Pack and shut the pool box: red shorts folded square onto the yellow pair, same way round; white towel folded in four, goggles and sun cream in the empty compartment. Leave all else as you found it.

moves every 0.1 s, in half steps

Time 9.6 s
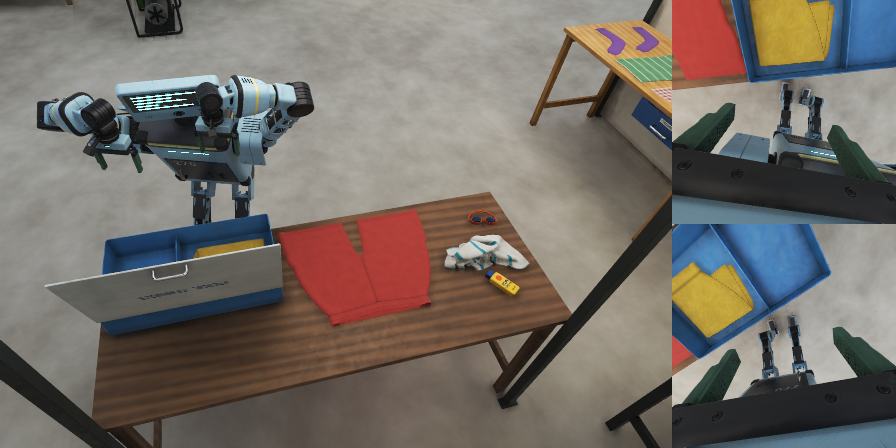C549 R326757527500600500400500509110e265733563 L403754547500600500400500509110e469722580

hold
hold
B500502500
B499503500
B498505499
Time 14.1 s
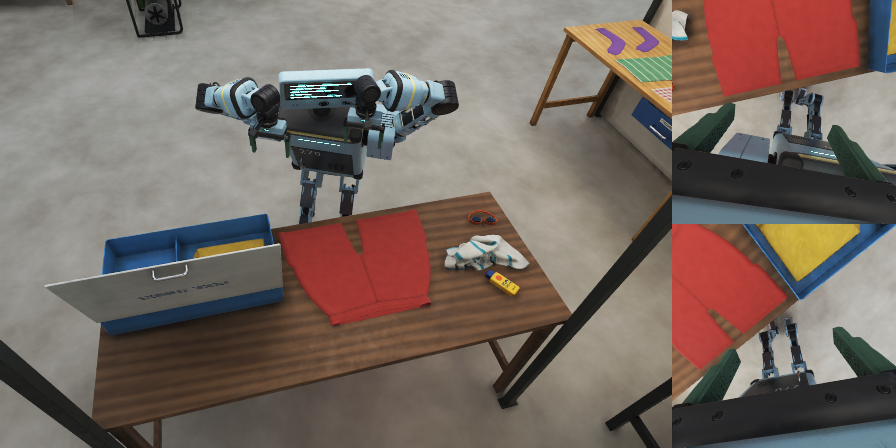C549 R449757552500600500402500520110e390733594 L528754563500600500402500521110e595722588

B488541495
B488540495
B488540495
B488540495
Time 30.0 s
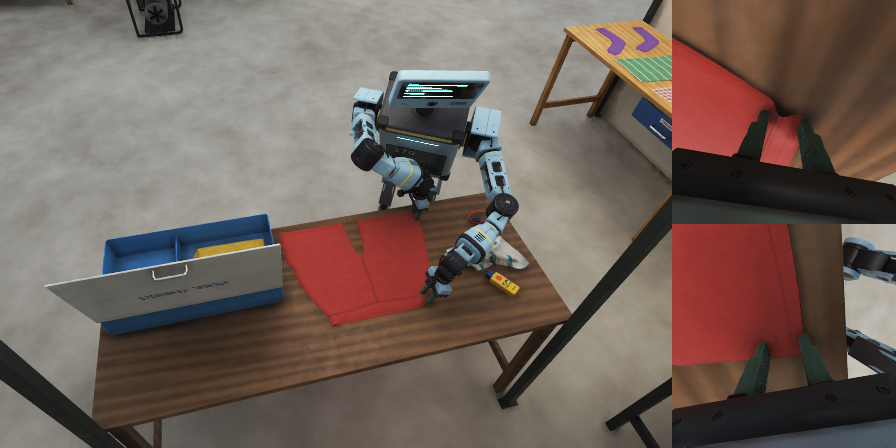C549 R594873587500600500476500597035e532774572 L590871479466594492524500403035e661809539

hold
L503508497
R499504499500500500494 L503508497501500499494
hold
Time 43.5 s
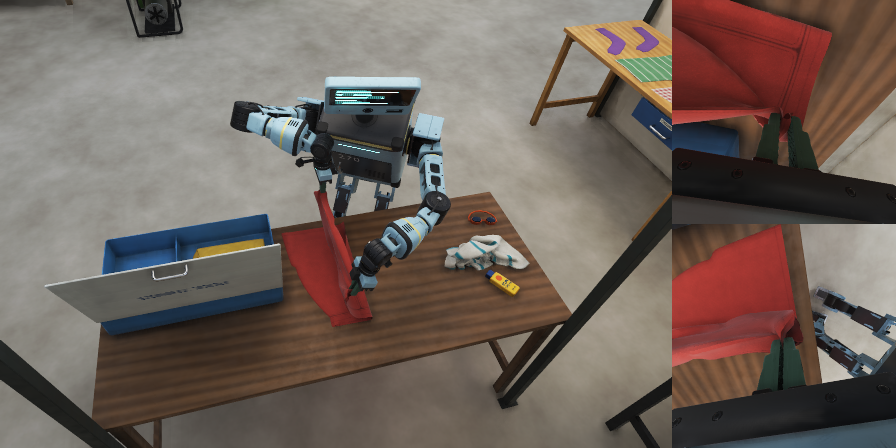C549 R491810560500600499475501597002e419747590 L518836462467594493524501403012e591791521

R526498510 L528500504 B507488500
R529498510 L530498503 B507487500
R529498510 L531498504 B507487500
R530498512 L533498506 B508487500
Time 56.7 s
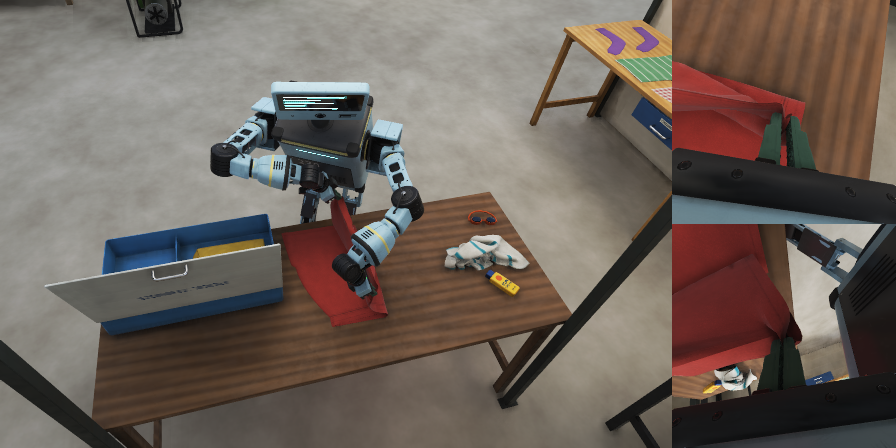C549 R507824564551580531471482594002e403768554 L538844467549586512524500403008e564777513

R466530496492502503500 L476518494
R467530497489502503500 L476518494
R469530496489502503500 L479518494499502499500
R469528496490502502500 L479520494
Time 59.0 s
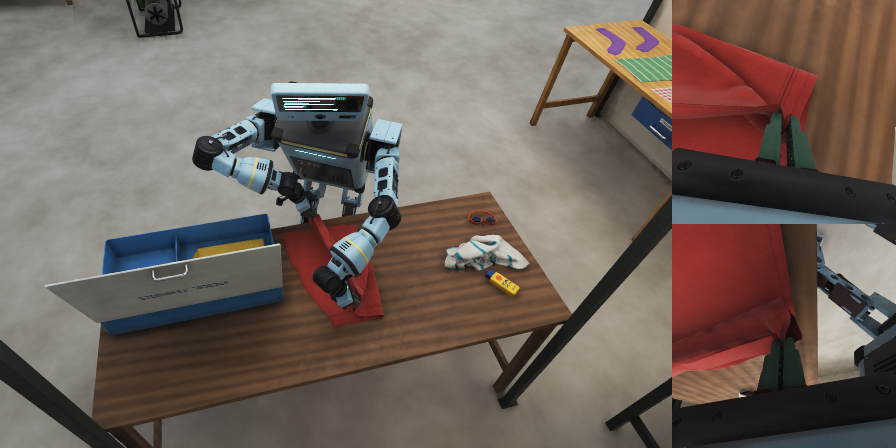C549 R483845559545589510476501597002e387768562 L524855463551585513524500403008e546787511

R470522497500500506500 L497504497
R469522496500500506500 L497502497
R469522496499500507500 L497502497
R470522497499500507500 L497504497
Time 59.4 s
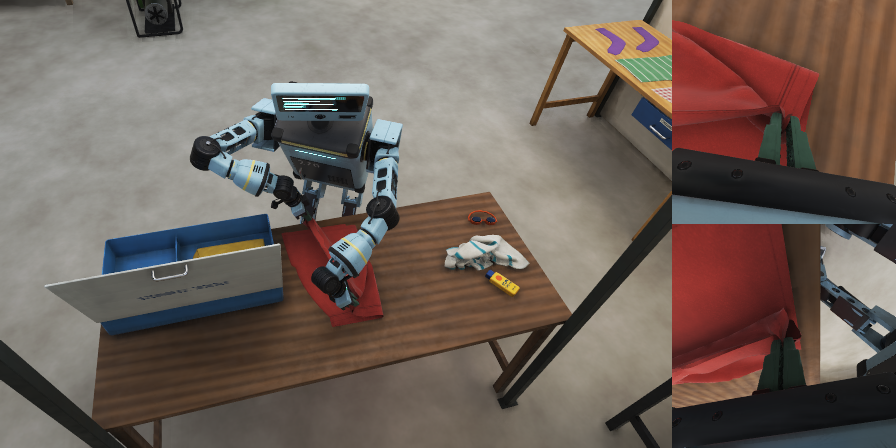C549 R477850557542590509476501597002e384769564 L523856463551585513524500403008e544788511

R470522497500500508500
R470524497500500508500e494500503 L498502496
R469524496500500508500e497496503 L498502496
R469524496499500510500e499500501 L498504496
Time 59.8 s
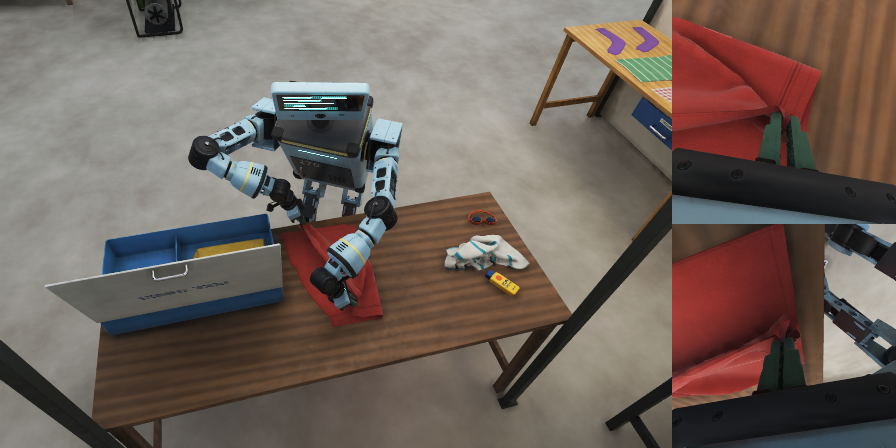C549 R471854556537592508476501597002e382770565 L522857463551585513524501403008e542789512

R470524497500500511500e497502500 L501504496
R469524498500500511500e497502500 L500504494
R469524496500500511500e497498500 L500502494
R470524497502500510500 L501502496
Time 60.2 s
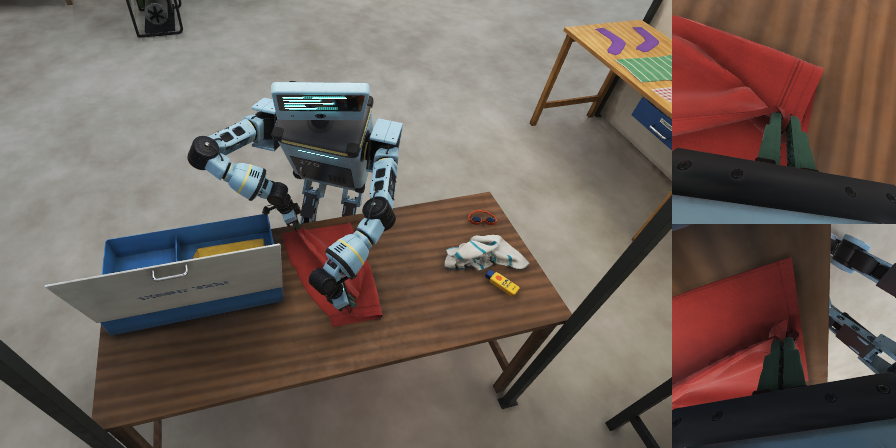C549 R465859554531595507476501597002e382770565 L521858463551585514525501403009e541790512

R480516501502500507500 L503500494
hold
hold
hold
hold
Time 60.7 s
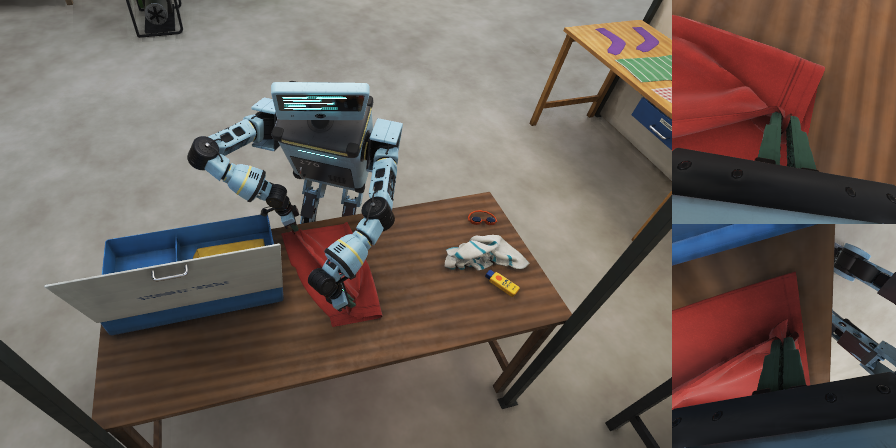C549 R463861553529595506475501597002e382771565 L520858463551585514525501403009e540790512

R493502507503500503514 L507498495499502499511
hold
hold
R500500500
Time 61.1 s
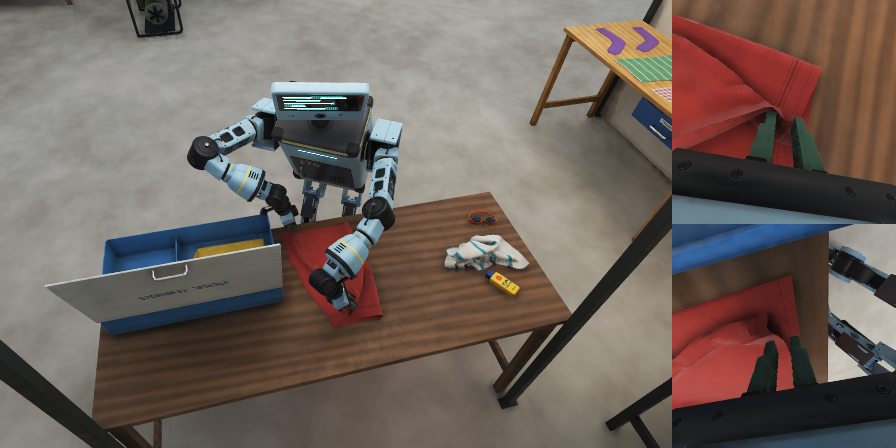C549 R463861554528596507475500597016e381771565 L521858463551585513524500403020e541790512

hold
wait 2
R494500497499500501500 L490500496499500504500
R487502496497500506500 L477500492498500509500
R483502495498502509500 L469500493498500511500
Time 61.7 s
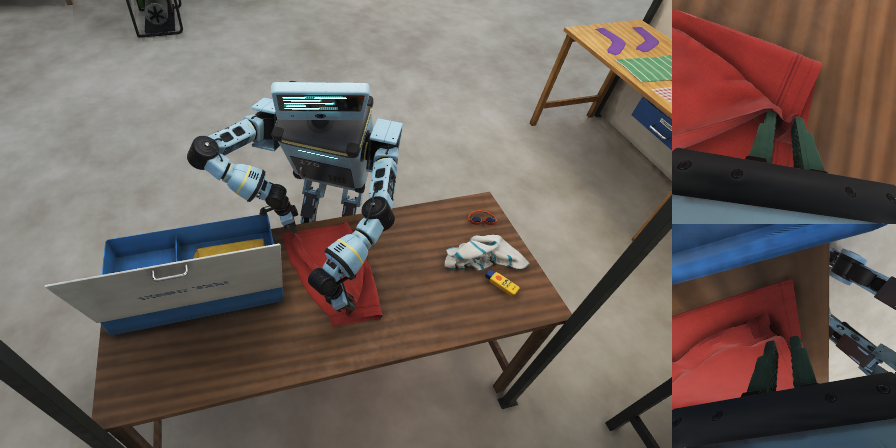C549 R461861554526596506475500597016e381770565 L519858462549586512524500403020e540790512

R483502495498500509500 L470502494498500511500
R484502496498500509500 L473502494496500510500
R486504498499500510500 L476504494496500510500
R486504498499500510500 L477504492498500511500
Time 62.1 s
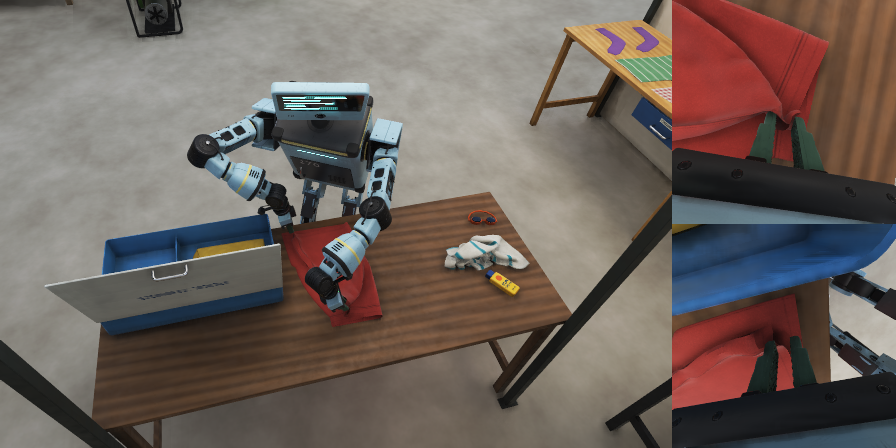C549 R458862553520598505476500597016e382768565 L513858461542590510524500403020e538790512

R487504496498500509500 L479508494498500511500
R487504496498500509500 L480510492498500511500
R487504499498500509500 L481512494498500511500
R489504498498500509500 L481512494498500511500
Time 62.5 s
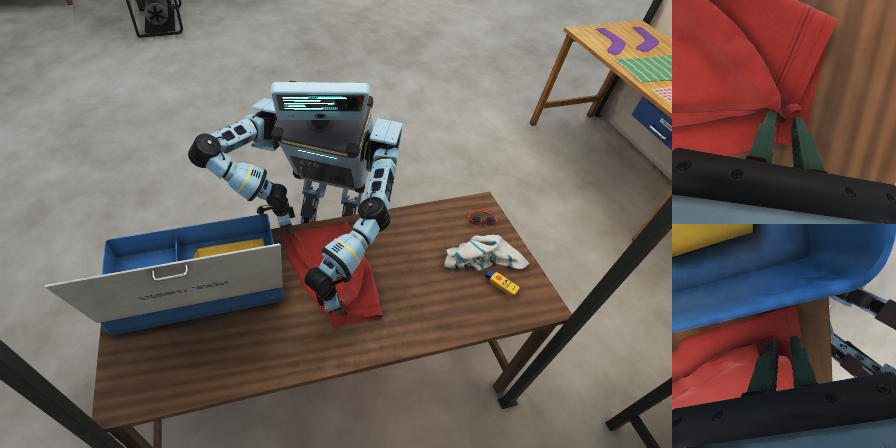C549 R455863552514599503476500597016e384767564 L508860459534594509524500403020e537791513

R489504498498500509500 L481512494496500510500
R487506499498500509500 L480512492496500510500
R489506500499500507500 L480510492498500511500
R490504499498500509500 L480510495498500511500
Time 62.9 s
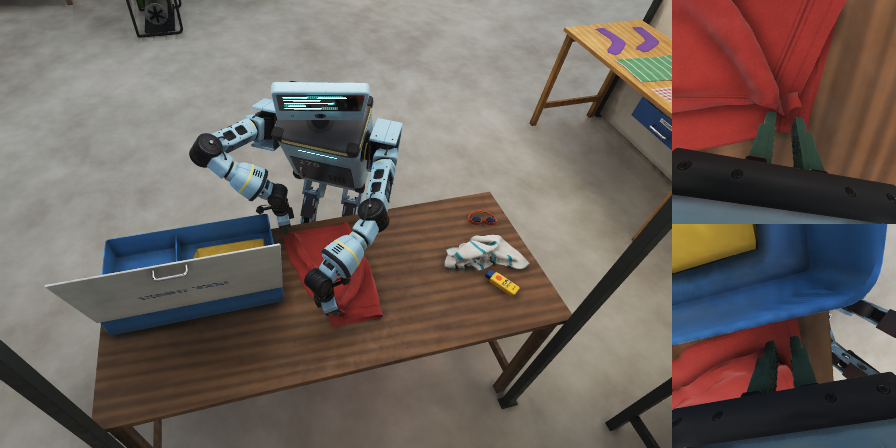C549 R452864552508600502476500597016e385766564 L504863458526596507524500403020e537793513

R490504499498500509500 L480510495498500511500
R490506499498500509500 L480510492498500511500
R490506499498500509500 L480508492498500511500
R493504499 L487506496496500507500
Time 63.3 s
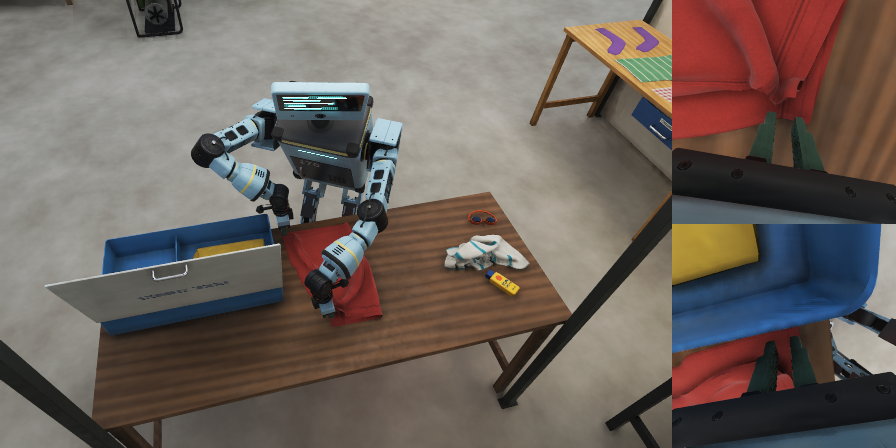C549 R450865552501600500476500597016e388765562 L500864456518598505524500403020e536794513

R497500500500500503500 L496502499497500503500
hold
R500500500
hold
R500496500500500500508e506492500 L500496500500500500506
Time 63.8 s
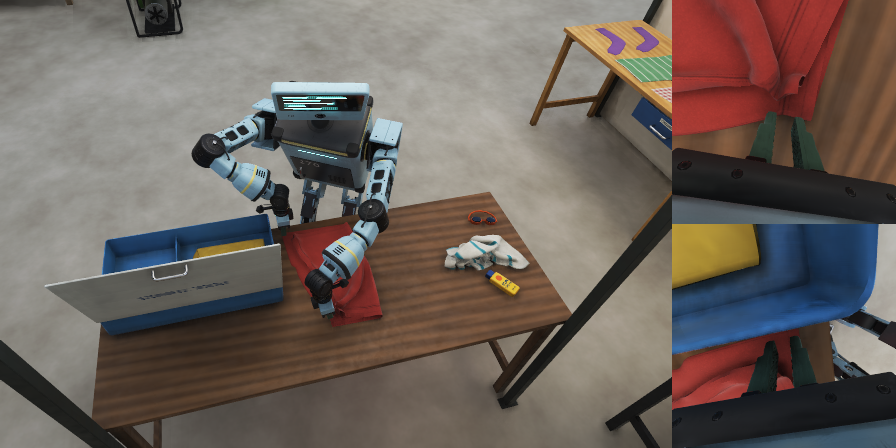C549 R450865552500600500476500597016e388765562 L499865456517598504524500403020e537794513

R503470500e500472508 L499476501500500503500
R507442498500500500515 L499454501500500506506
R513432498 L499442504499500507500
R517432496500500500508 L497440506497500506506
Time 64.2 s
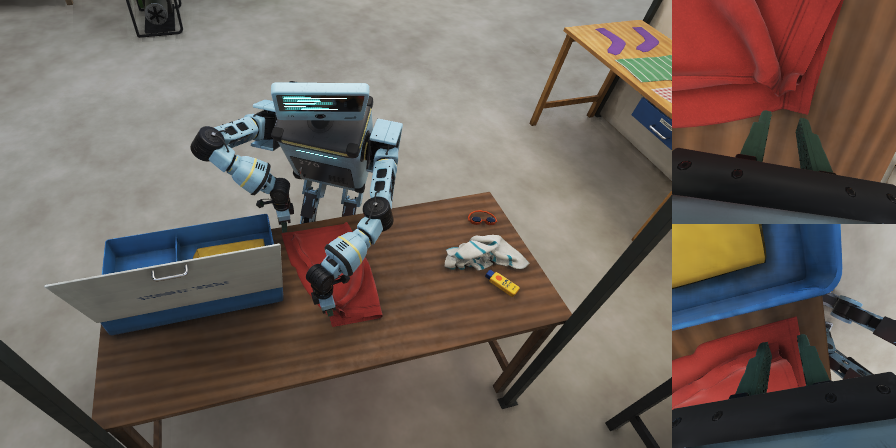C549 R451855551500600500476500597032e388758565 L499856457514599503524500403031e541789512

R518440495 L499446510497500506500
R520444494e510466509 L498448511499500507504
R524448492e516468506 L498450511499500507500
R528448490500500500505 L498448514500500506503
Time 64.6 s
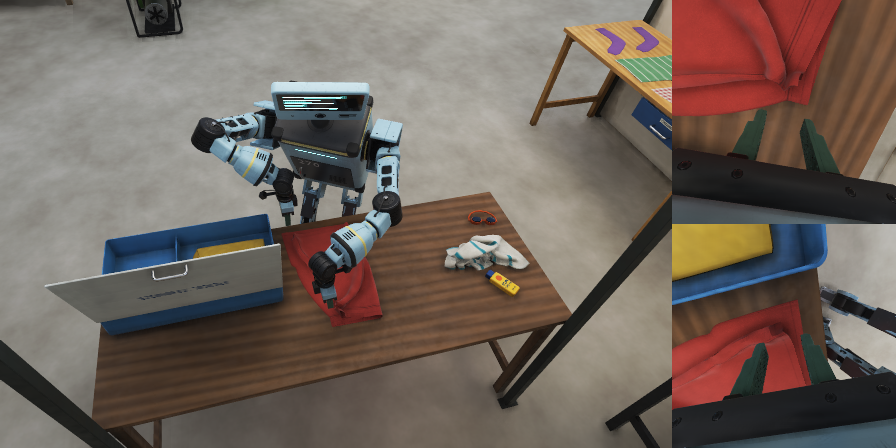C549 R456842550500600500476500597040e390751567 L498845459509600502524499403041e548782511

R532452489 L499454518499500504500e526466502
R536454487 L499452521499500504503
R540458486 L501454525
R546458483500500500505 L501456531502500504500
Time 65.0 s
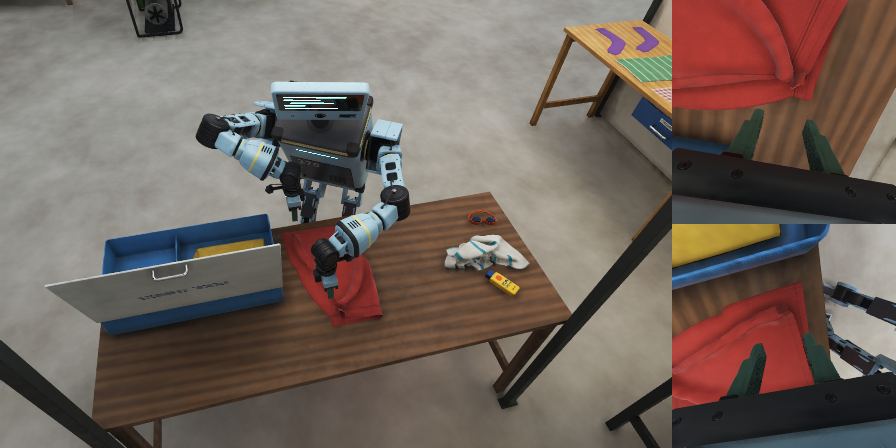C549 R464832548500600500476500597045e395746566 L498834464506600501524499403047e554775512

R552460479 L500458535500500506500
R556462478 L502458540499500504505
R560464476e553486486 L502458542499500504500
R561468475500500500505e558486488 L502460545499500504503
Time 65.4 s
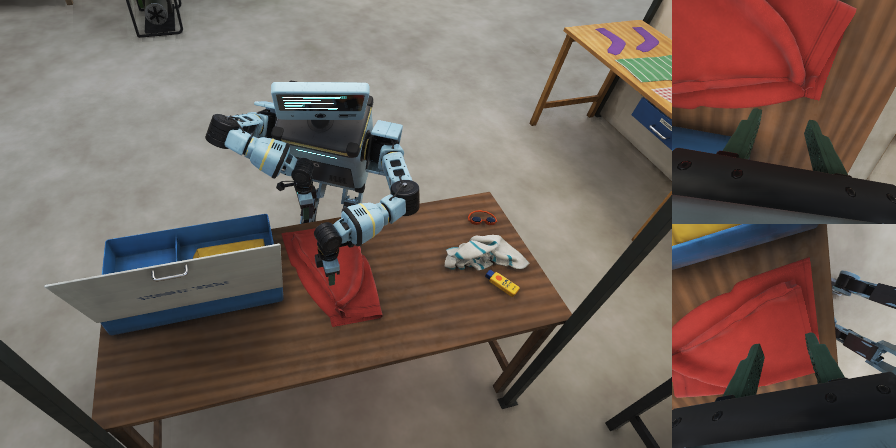C549 R476824543500600500476500597050e405744563 L499825472503600500524499403052e562769514

R565472473 L502464548499500504500
R565476473 L502466548502500504500
R540486483 L503478530
R514496494
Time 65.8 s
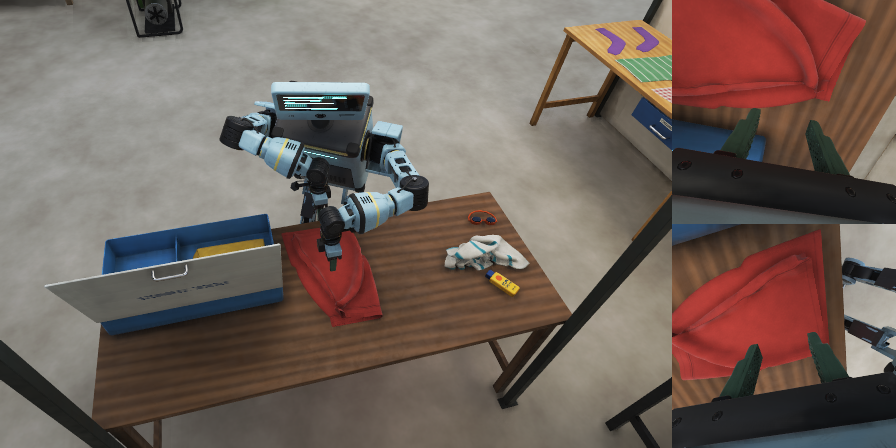C549 R488819538500600500476500597055e417743560 L499819481500600500524500403055e568766515

L497500500500500500500
L497500500
hold
R500500500500498500500 L501502499
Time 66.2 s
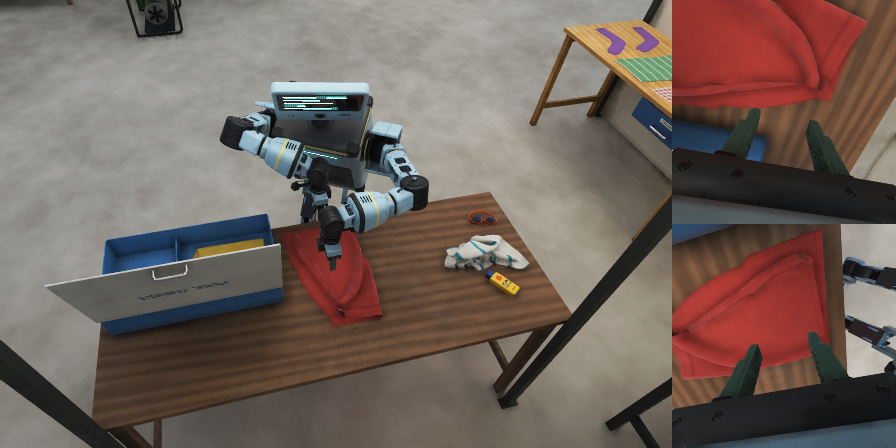C549 R488819538500600500476500597055e417743560 L499819482500600500524500403055e568766515

R493508502500486500500 L504508496499510499500
R486516503501474501500 L507516490500522497500
R483518506501468501500 L508520488498526496500
R483518506501466501500 L508520488497526497500
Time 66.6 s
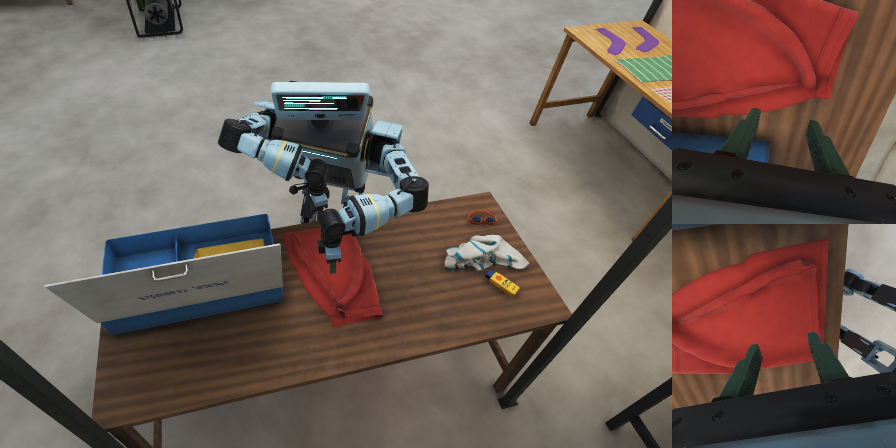C549 R486821539499600501460499592055e414746559 L500821480502600499511499401055e568768515

R485520508500466503500 L508518488497526497500
R485520505500468503500 L508518488500526497500
R485518505501468501500 L507520490500526497500
R485518505501468501500e487508499 L508520488497526497500
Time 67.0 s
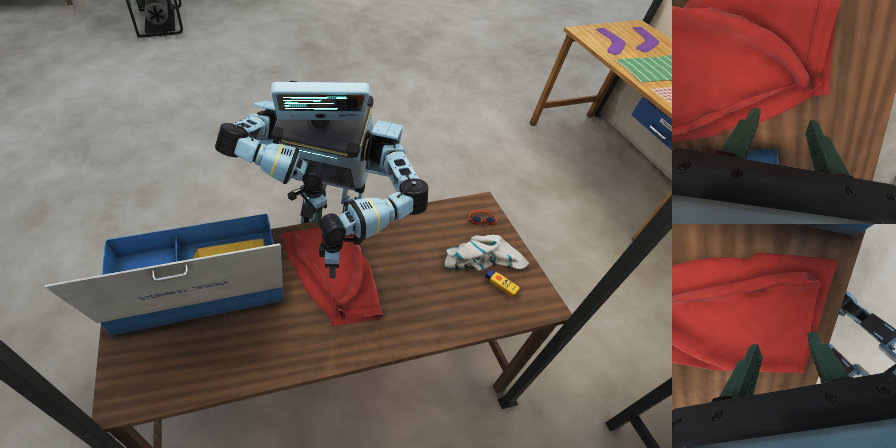C549 R482825540498600501439498579055e411750558 L502825477503600497491498400055e568770515

R483518506501466501500 L508520488497526497500
R485518508501466501497 L508518488497526497497e499504499
R485520505501468501500 L507518487497526497500e499500499
R485520505500468503500 L507518487498526496500
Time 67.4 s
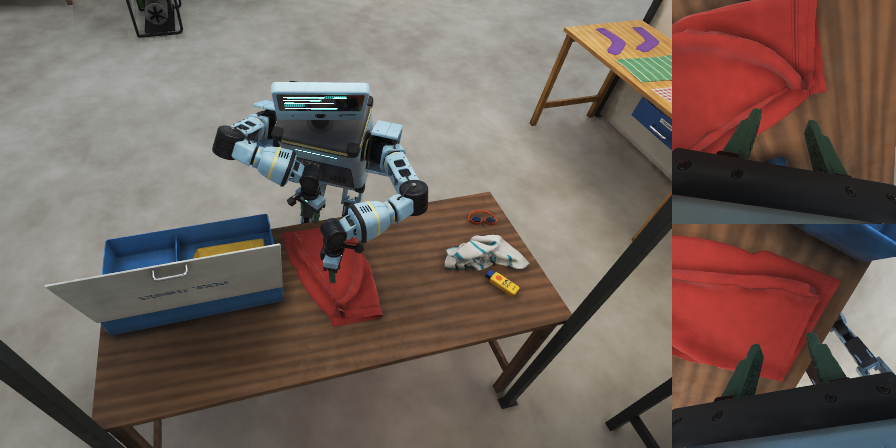C549 R479829541497600501421496561052e408752558 L503830475504600494472496404052e569771514

R485520505500468503500 L508520488498526496500
R483518506501468501500 L507520490499526499500
R483518506501468501500 L508518488499526499500
R485518505501468501500 L508518488497526497500
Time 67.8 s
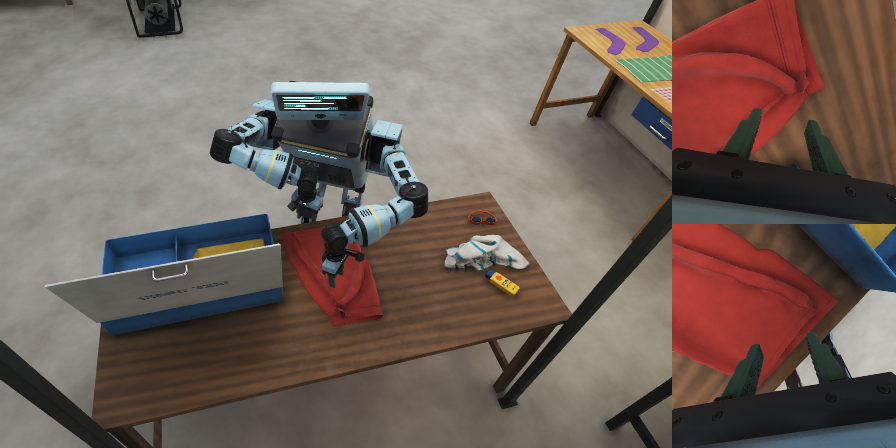C549 R475834542495600501409495540052e406756557 L505834472505600492453495412052e569773514

R485520505501466501500 L508518488497526497500
R483520506501466501500 L507520490498526496500
R485518505500468503500e492506500 L508518488498526496500
R485518505500468503500e492506500 L507518487497528497500
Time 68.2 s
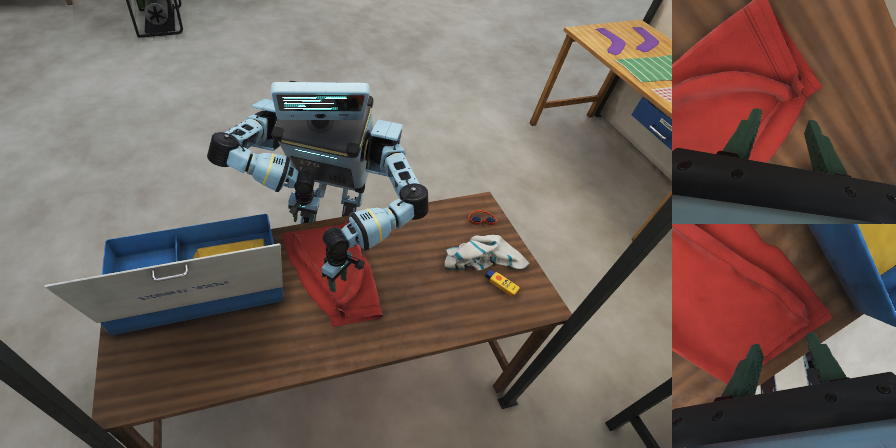C549 R472838544494600501402494516052e403759557 L507838470506599489437495423052e570775514

R485518505500468500500e490508502 L508518488499526499500
R483520506501468501500e486514501 L507520490500526497500
R485518505501466501500e489512500 L505520488498526496500
R486518506501466501500 L507518487497526497500
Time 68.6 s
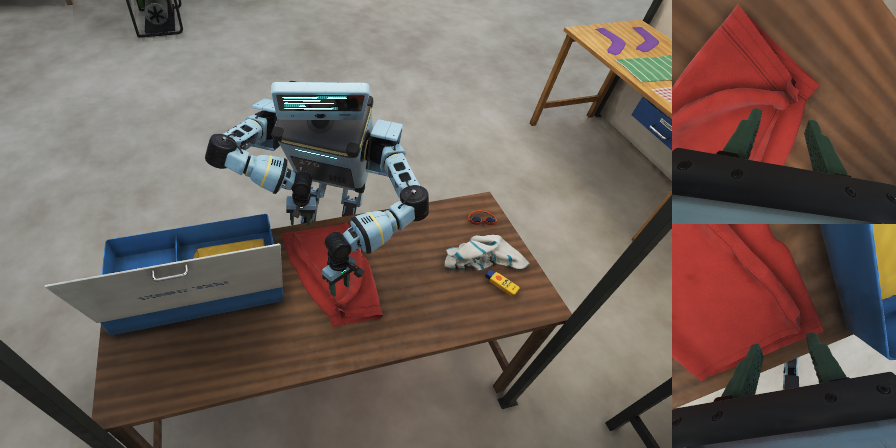C549 R468842545493600500401493491052e400761557 L508842467506599487422496437052e570777514

R485520505501468501500 L508520488497526497500
R485518505500468503497 L508518488497526497497
R485518505500468503497 L507518490498526496500
R486518506501470501500 L507518490500524497500
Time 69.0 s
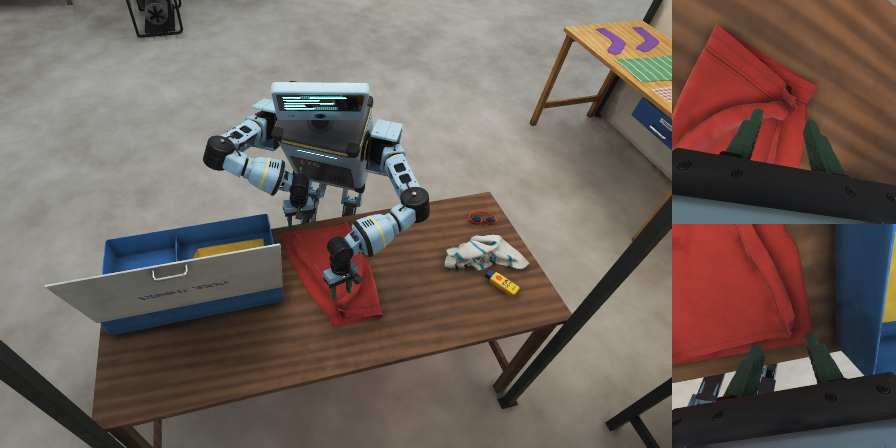C549 R465846546491600498406491467049e398764557 L510846465505599484412497453049e571779514

R492512503500480500500 L504512493499516499500
hold
hold
hold
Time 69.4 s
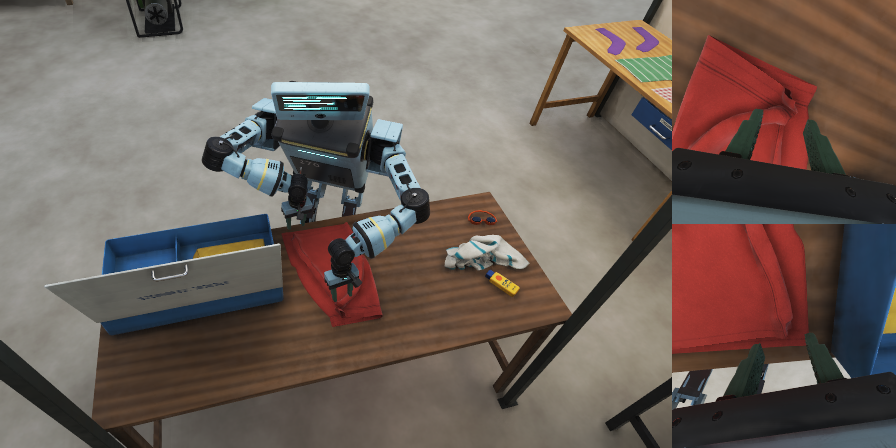C549 R464847546492600498409491459049e397765557 L510847464504598483408497460049e572780514

hold
R493516505500504500500 L497510492500502500500
R489532509500506500500 L496520483501506499500
R488540510500506500500 L495526482501508499500
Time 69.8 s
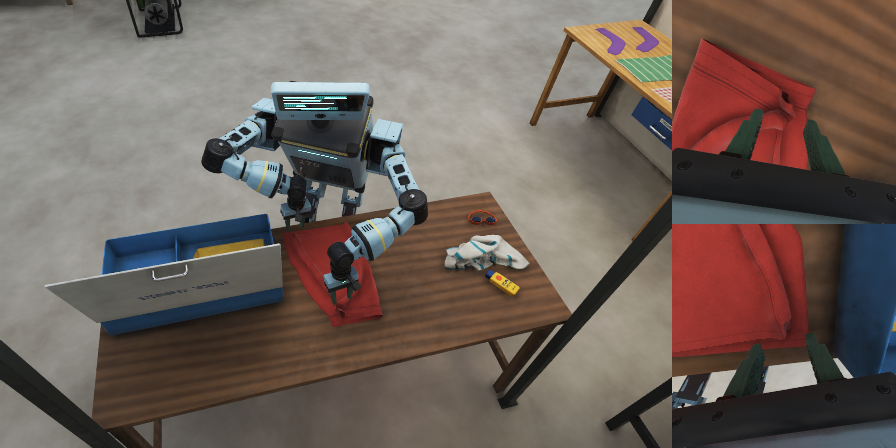C549 R462852547491600498408491462049e396767557 L510850461505598483407498462049e570781513

R489540509500506500500 L495526485500508500500
R493540507500506500500e500518494 L497528489500506500500
R495540506500506500497e503518494 L498528493500504500497e494512500
R497538503e503522494 L498528496500504500500e493508499
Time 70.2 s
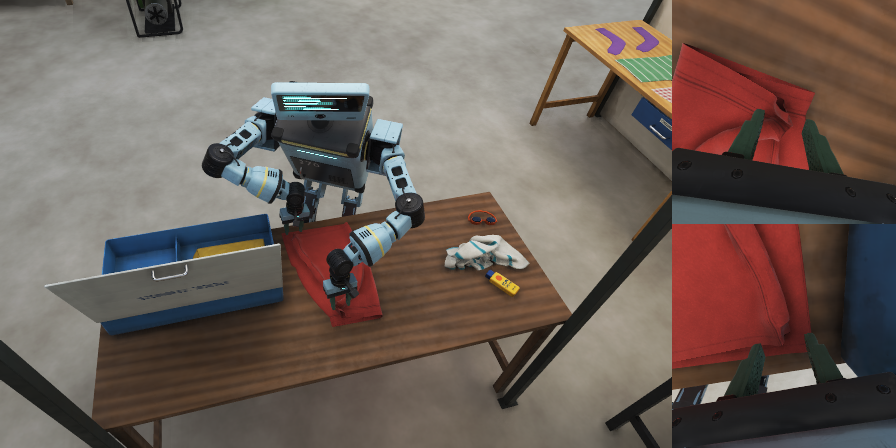C549 R461860549491600498406491466046e396771556 L509856459504599483406498466046e568785513

R496538502499502499496e501524496 L498528496499502499500
R497542503500502500500e500528494 L500534500
R499538501500502500500e505524494 L500528497500502500500
R501526501500502500500 L501520499
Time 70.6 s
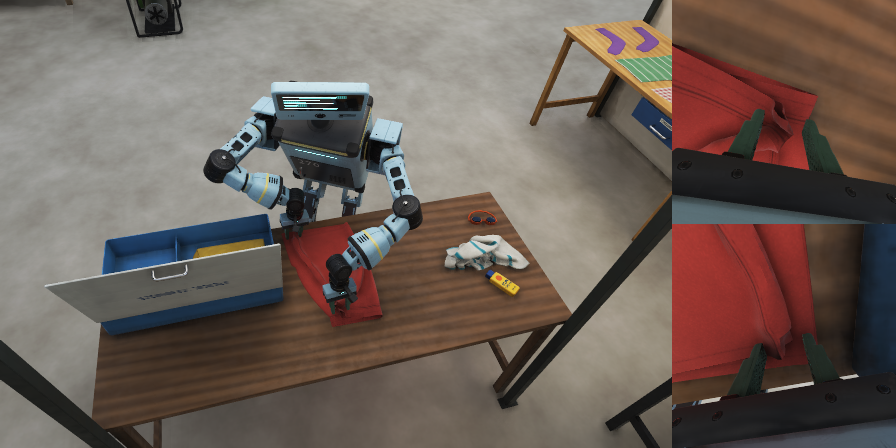C549 R460869549491600498406491467044e397777555 L509863459504599483405499468046e566787512

L500506500500500500497
L499498501500500500497
hold
hold
hold
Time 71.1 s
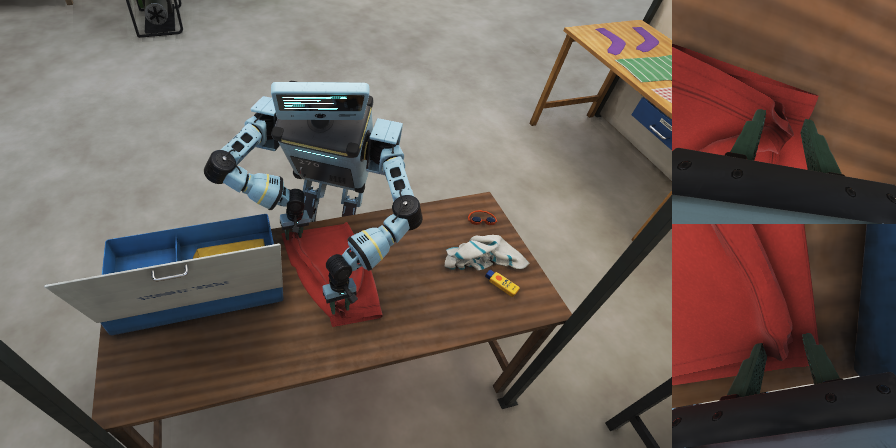C549 R461869549491600498406491468044e397777555 L509863459504599483405499468043e566788512

R500500500500500500491 L500500500500500500492
hold
hold
hold
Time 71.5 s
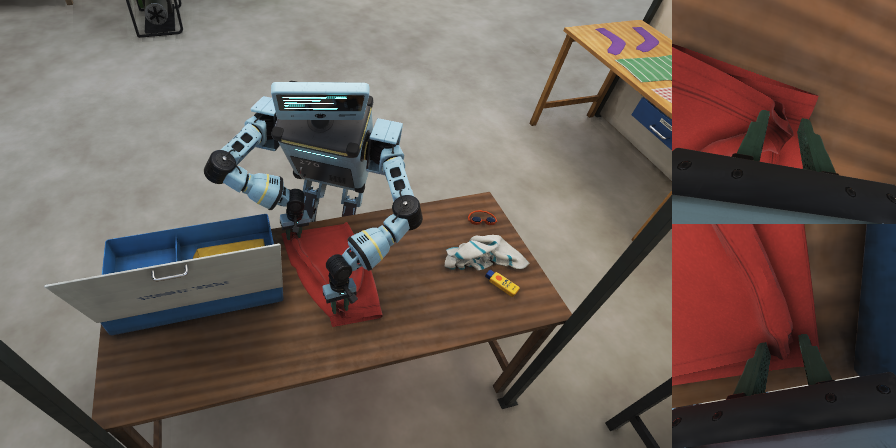C549 R461869549491600498406491468035e397777555 L509863459504599483405499468035e566788512

R500500500500500500491 L500500500500500500491
hold
hold
hold
R500500500500500500491 L500500500500500500492
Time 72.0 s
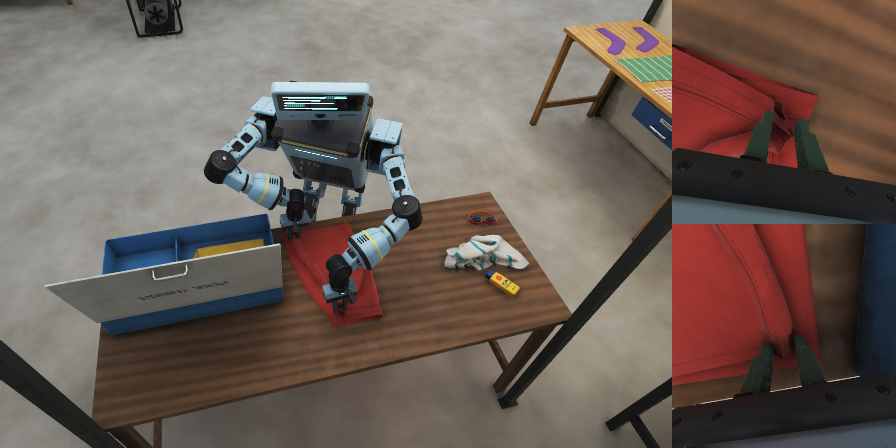C549 R461869549491600498406491468026e397777555 L509863459504599483405499468026e566788512

hold
hold
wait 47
R500500500500500500491 L500500500500500500491
hold
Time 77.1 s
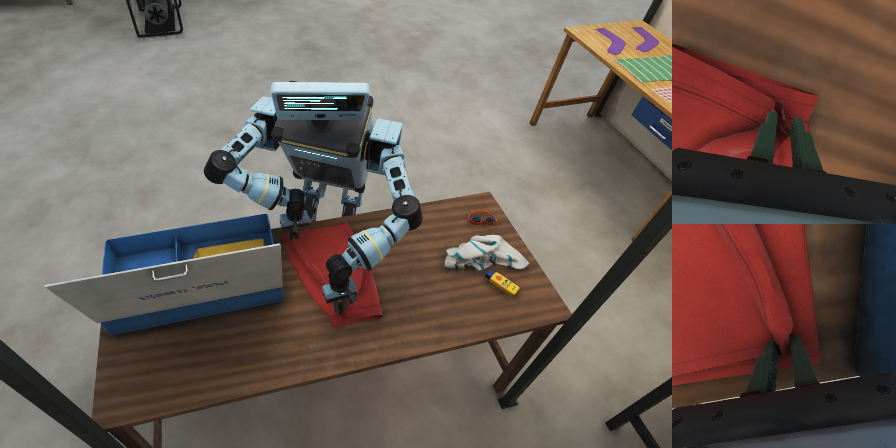C549 R461869549491600498406491468016e397777555 L509863459504599483405499468011e566788512

R500500500500500500493
hold
R500500500500500500495 L500500500500500500495
hold
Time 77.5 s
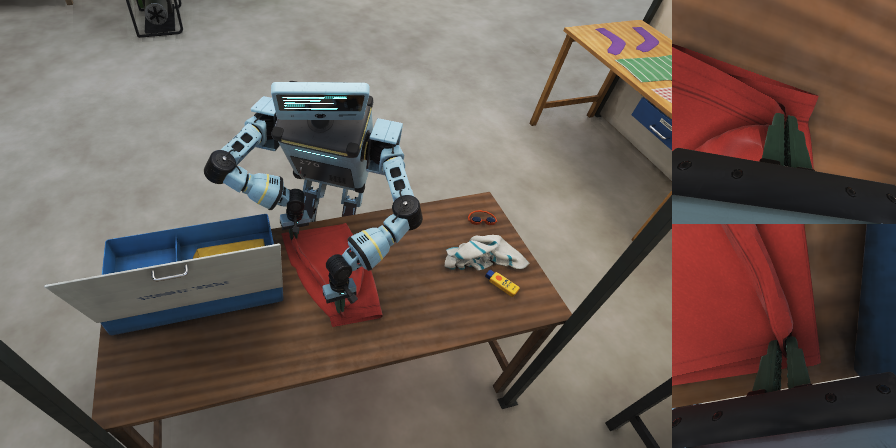C549 R461869549491600498406491468009e397777555 L509863459504599483405499468003e566788512

hold
hold
hold
hold
hold
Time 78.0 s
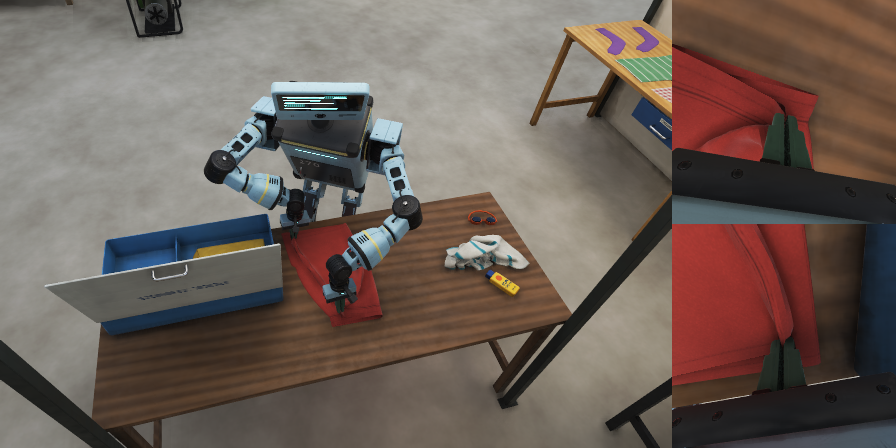C549 R461869549491600498406491468003e397777555 L509863459504599483405499468003e566788512

hold
hold
R499500499500500500490
hold
R500500500
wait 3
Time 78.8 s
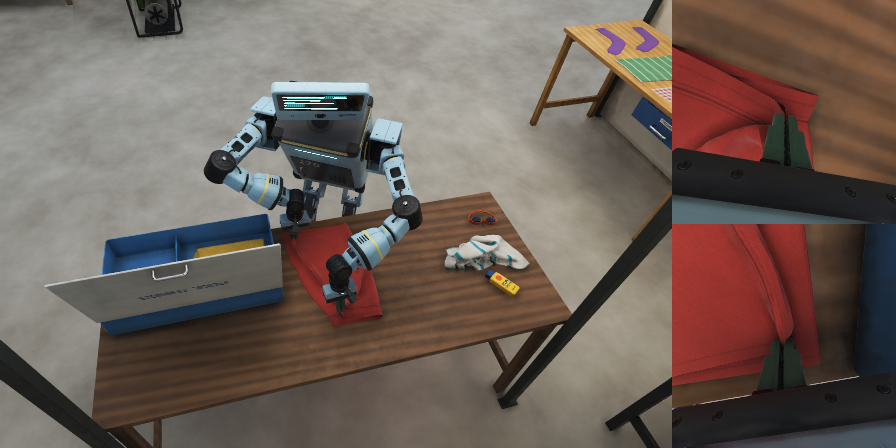C549 R460869549492600498406491467003e397777555 L509863459504599483405499468003e566788512

hold
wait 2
R494496503 L498500493498500496500
R489492506499502501500 L495498487498502490500
R488492508 L491498486498502487500
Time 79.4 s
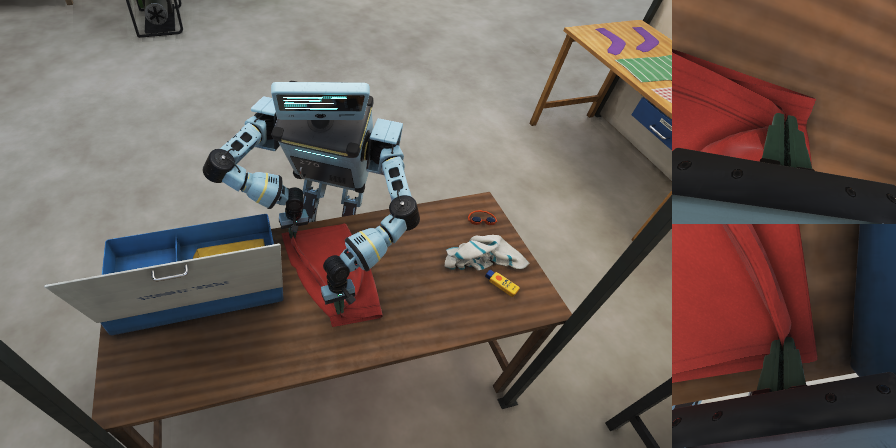C549 R459868550491600497406491468003e396777555 L508862457508598483405503469003e563788512

R486492509500502503500 L492498488498502487500
R488492508500504503500 L494498486497502489500
R489494506499504504500 L494498486497502489500
R488496508 L492500488498502487500
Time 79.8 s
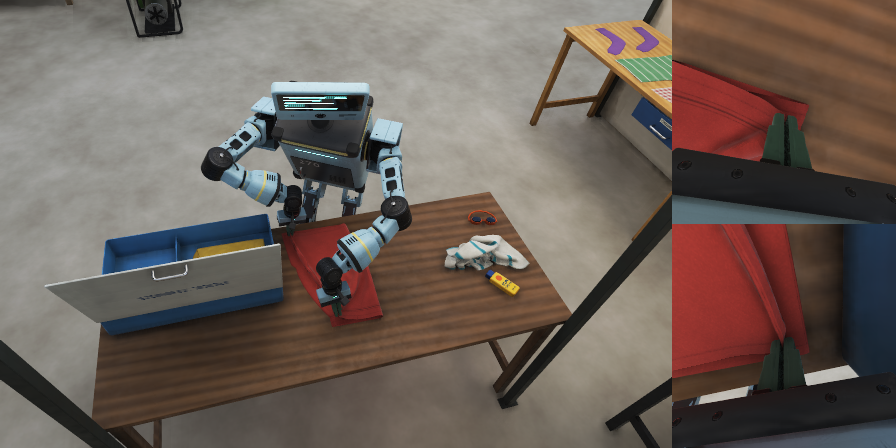C549 R457867551489599497405488470003e395775556 L506862454517597481405510470003e556788511

R489498509500502503500 L494500489498502487500
R488500508500504503500 L494500489498502487500
R489500506499504504500 L494502489501502487500
R489500506497504503500 L493506490501502487500
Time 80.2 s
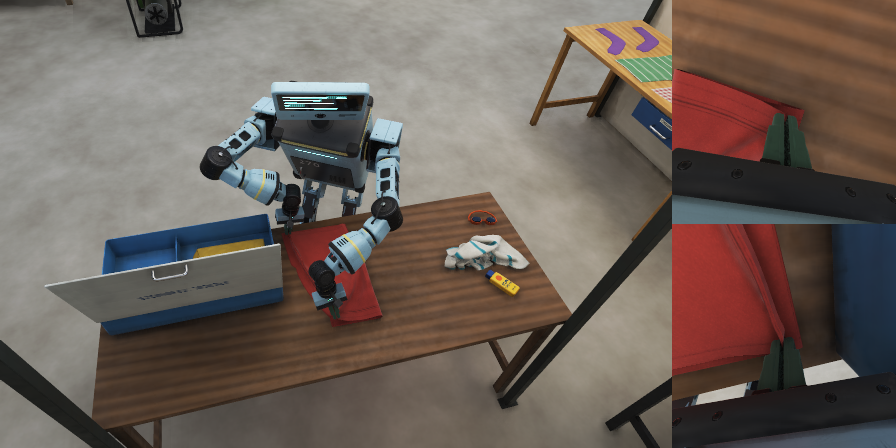C549 R454866553486599497405486473003e394775557 L505862452525595480406519471003e548789511

R490500507499506501500 L491508489501502487500
R490500507499506501500 L493508490501502487500
R490500507500504503500 L493506490501504490500
R493500505500502503500 L495504493500502494500
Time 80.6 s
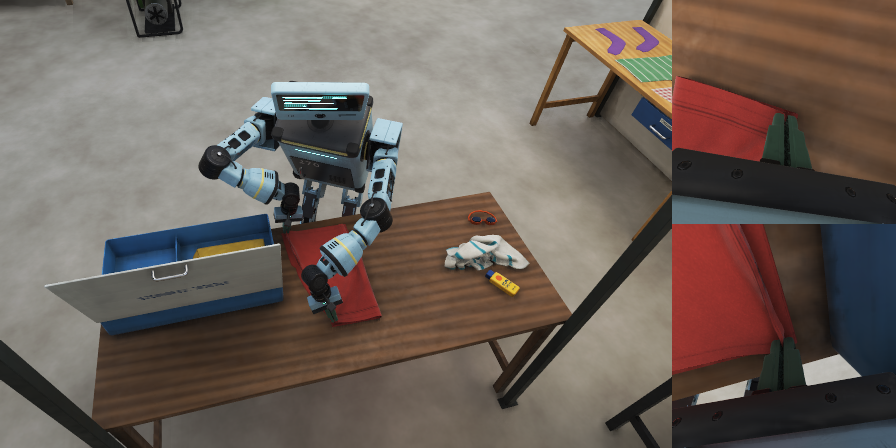C549 R452867554485599497404485476003e393774557 L504864450532593480407527473003e539792512

L499502499500500497500
hold
hold
R497502500499500504500 L499502499501500499500
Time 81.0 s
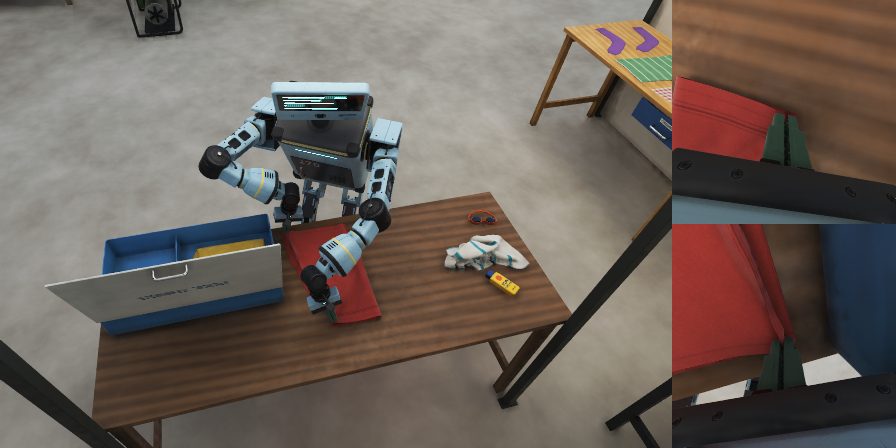C549 R452867554484599496404484476003e393774557 L503864450533592480408527473003e538792512

R494506500498500509500 L496504496501500496500
R494506500498500509500 L493506496
R494506500498500509500 L494506495500500497500
L497504497500500497500
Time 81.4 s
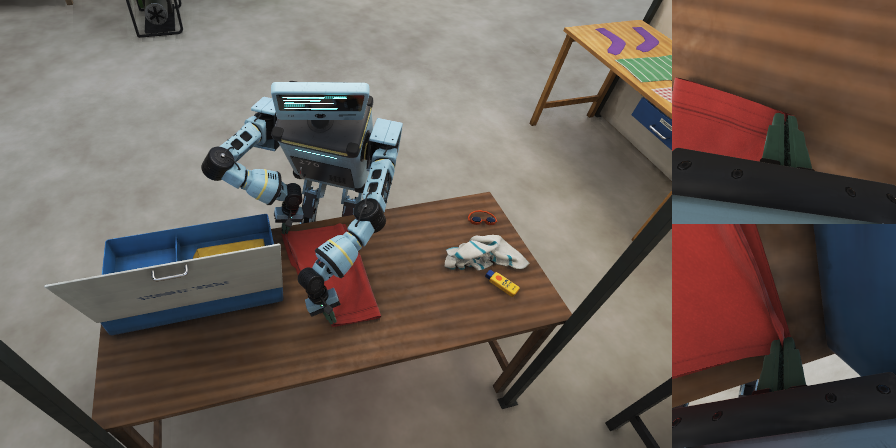C549 R451868555478597495405478476003e396774556 L502865449536592481409530473003e534794513

hold
L500500500
hold
hold
R499500501500500500513 L500500500500500500513
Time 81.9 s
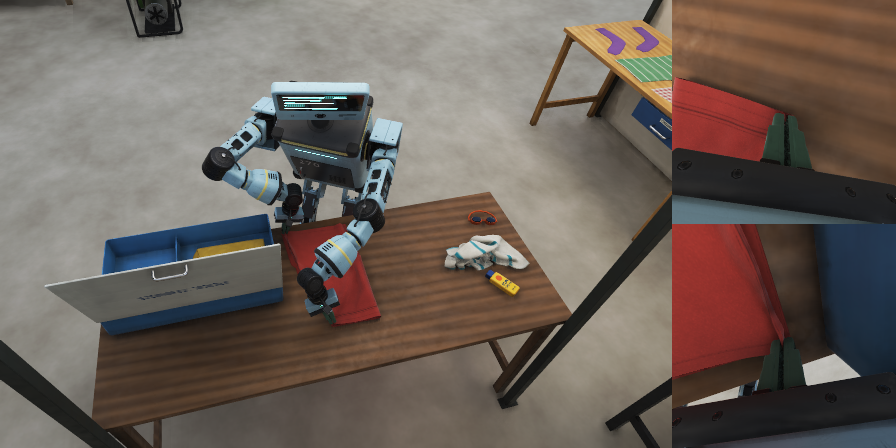C549 R451868555478597494405477476004e396775556 L502866449536591481409530473003e533794514

hold
R500500500
hold
R499500499499500501500 L499502499
